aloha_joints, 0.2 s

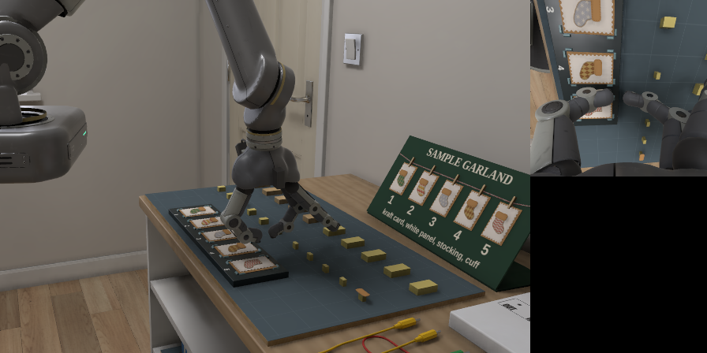R joints -28 39 -41 127 52 43 -89, 487 -29 52, 5 13 -99, 96 27 9, 13, tips 0 -20 159, 30 124 157, 0 17 160, -30 122 159. Torso joints 818. Base. Camera 334 -977 427, 15 95 -26, 99 -15 2
[-0.483, 0.686, -0.720, 2.214, 0.901, 0.749, -1.559, 0.09, 0.000, -0.020, 0.159, 0.030, 0.124, 0.157, 0.000, 0.017, 0.160, -0.030, 0.122, 0.159, 0.818, 0.000, 0.000, 0.000]

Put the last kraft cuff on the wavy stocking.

[-0.358, 0.747, -0.712, 2.080, 0.797, 0.876, -1.587, 0.08, 0.000, -0.019, 0.158, 0.030, 0.125, 0.157, 0.000, 0.016, 0.160, -0.030, 0.126, 0.156, 0.818, 0.000, 0.000, 0.000]
